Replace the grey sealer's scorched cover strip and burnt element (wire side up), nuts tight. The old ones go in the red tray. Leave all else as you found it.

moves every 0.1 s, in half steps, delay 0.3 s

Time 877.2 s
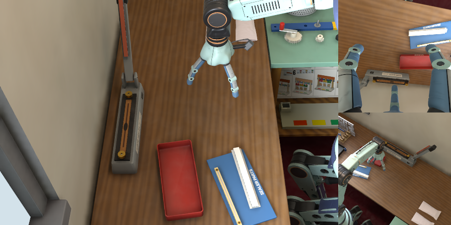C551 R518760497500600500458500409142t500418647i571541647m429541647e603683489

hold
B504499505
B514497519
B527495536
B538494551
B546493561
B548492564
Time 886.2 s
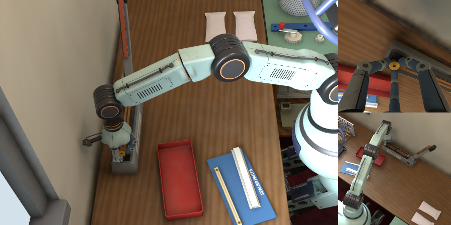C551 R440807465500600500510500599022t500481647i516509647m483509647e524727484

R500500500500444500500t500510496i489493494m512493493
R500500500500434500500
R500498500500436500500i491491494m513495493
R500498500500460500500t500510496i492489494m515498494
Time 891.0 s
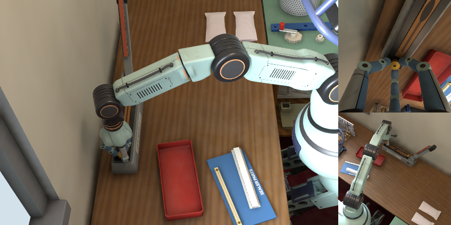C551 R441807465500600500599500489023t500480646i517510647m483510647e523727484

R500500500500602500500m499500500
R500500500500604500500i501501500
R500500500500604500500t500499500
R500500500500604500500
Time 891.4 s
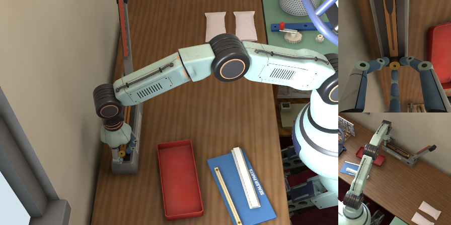C551 R441807465500600500573500432029t500477646i519511647m481511647e524727484

R500500500500604500500
R500500500500602500500
R500500500500602500500
R500500500498602501500
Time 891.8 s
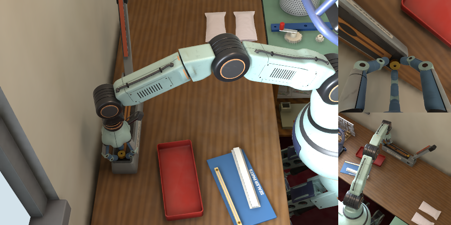C551 R441807465500600500502500400030t500477646i520512647m480511647e524727484

R500500500498604501500
R500500500499604498500
R500500500499602498500
R500502500500602500500
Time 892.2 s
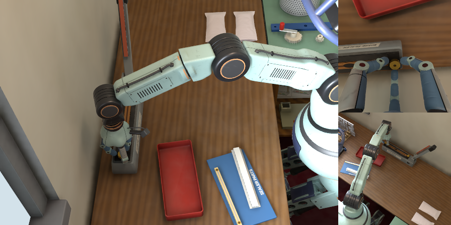C551 R441807465499600500431500427031t500476646i520512647m480511647e524726484

R500500500500604500500
R500500500500604500500
R500500500500604500500
R500500500500602500500
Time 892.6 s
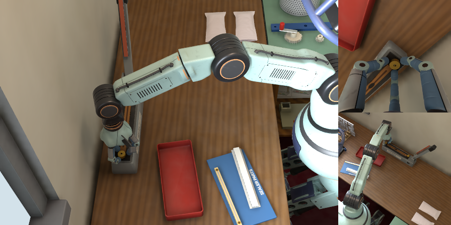C551 R441807465500600500400500498031t500476646i520512647m480511647e523727484

R500500500500602500500
R500500500500604500500
R500500500500602500500
R500500500500602500500
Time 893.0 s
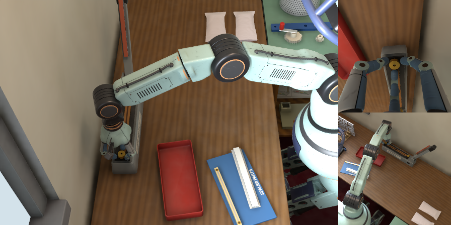C551 R441807465500600500428500569031t500476646i520512647m480511647e523727484

R500500500500598500500
R500500500500560500500
R500500500500520500500
hold
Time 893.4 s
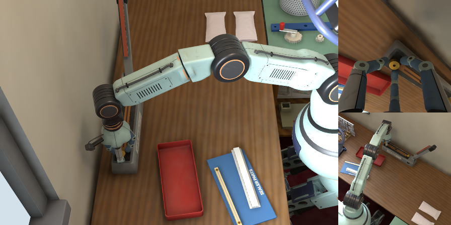C551 R440807465500600500498500600031t500476646i520512647m480511647e523727484

hold
hold
hold
hold
R500502500
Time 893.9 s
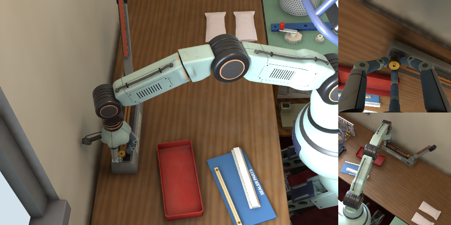C551 R440807465500600500515500599031t500476646i520512647m480511647e523727484

hold
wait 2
R500500500500496500500t500504500i496497500m505497500
R500500500500492500500
R500500500500490500500t500504500i496497500m505497500
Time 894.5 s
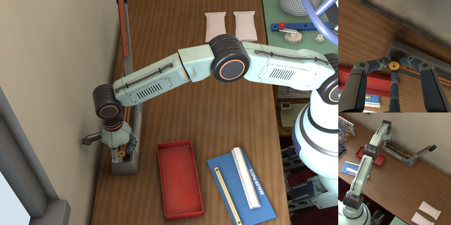C551 R440807465500600500515500599031t500476646i520512647m480511647e523727484

R500500500500484500500t500504501i495497500m505497500
R500500500500452500500t500504500i495498500m501500499
R500500500500416500500t500499500i498499500m501500499
R500500500500400500500t500503498i496497497m507497497
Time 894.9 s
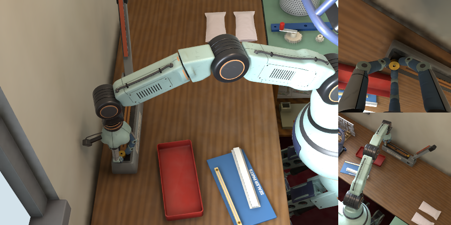C551 R441807465501600500509500600022t500480646i516509647m484509647e523727484

R500500500500396500500t500507496i492494495m511495495
R500500500500396500500t500510496i490492494m514493494
R502500499500394500500i490492494
R502498499500396500500m512494494
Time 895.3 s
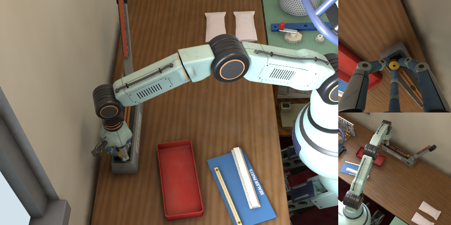C551 R440807465500600500449500586020t500480647i515510647m485508647e523727484

R500500500500398500500
R500500500500394500500i489491494
R502498499500394500500
R502500499500396500500
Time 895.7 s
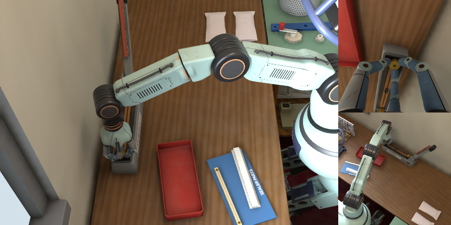C551 R440807465500600500403500523019t500482646i515509647m486508647e524727484

R502500499500396500500
R500500500500396500500
R501500502500396500500
R501500502502396499500
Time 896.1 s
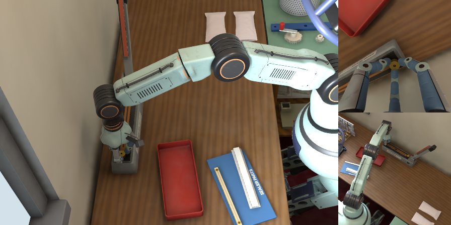C551 R440807465500600500415500447019t500482646i515509647m486508647e524726484

R501500502502396499500
R501500502500396500500
R501500502500396500500
R501500502500398500500
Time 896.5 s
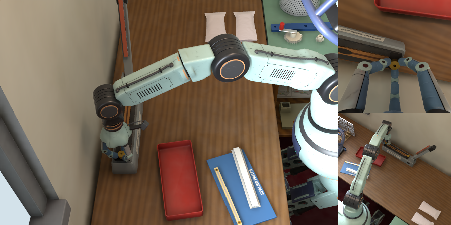C551 R440807465500600500479500402019t500482646i515509647m486508647e523727484

R501500502500398500500
R501500502501394502500
R499500503501394502500
R499500503500398500500
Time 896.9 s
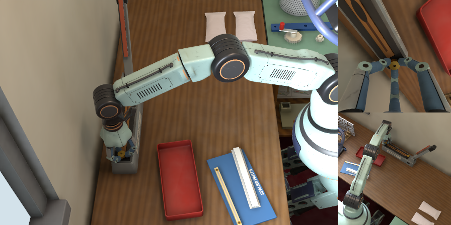C551 R441807464500600499554499416019t500482646i515509647m486508647e523727484

R499500503500404500500
R499500503501440502500
hold
hold
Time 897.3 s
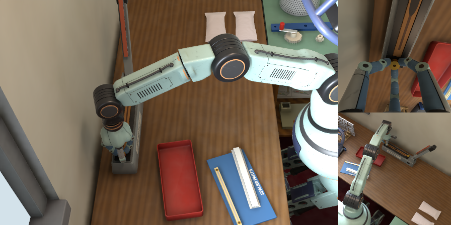C551 R441807465500600499598499480019t500482646i515509647m486508647e523727484

hold
R498500501500504500500t500504498i495495497m506497497
R498498501500508500500t500499500i499500500m501500500
R498498501500514500500t500498500i502501500m498501500
R498500501500524500500t500496500i504502500m496502500
